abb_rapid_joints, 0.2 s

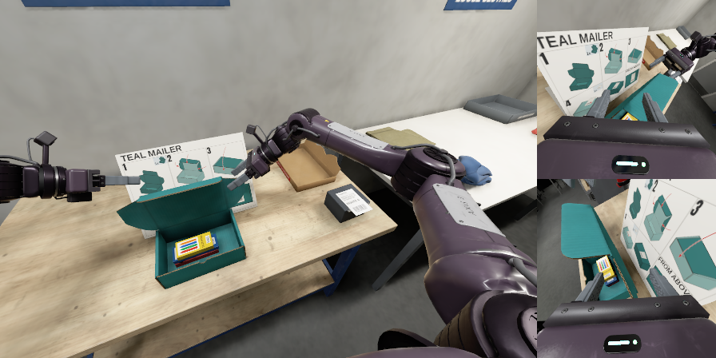R joints 81 44 -79 74 -55 32 -116, 624 -99 209, 13 79 -59, 93 -31 -21, 82. L joints 74 57 -60 88 -57 22 -90, 626 169 285, 37 -76 -54, -68 -62 40, 58. Torso joints 734. Base. Head -21 41. Camera 135 -30 632, 70 -27 -66, -36 -93 0
T_ROB_R: MoveAbsJ [81.1,43.8,-78.9,74.4,-55.4,32.3,-116.4], vmax, fine, tool0;
T_ROB_R: g_MoveTo 81.8;
T_ROB_L: MoveAbsJ [73.6,57.1,-59.8,87.5,-57.0,22.5,-90.2], vmax, fine, tool0;
T_ROB_L: g_MoveTo 58.3;
Set_torso [733.5];
Set_base [0.0,0.0,0.0];
Set_head [-20.9,41.1];

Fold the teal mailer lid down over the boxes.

T_ROB_R: MoveAbsJ [78.0,47.0,-74.7,77.4,-53.8,29.8,-107.8], vmax, fine, tool0;
T_ROB_L: MoveAbsJ [69.6,59.1,-57.5,89.2,-53.5,19.7,-82.4], vmax, fine, tool0;
T_ROB_L: g_MoveTo 70.3;
Set_base [0.0,-0.1,0.0];
Set_head [-20.9,41.2];
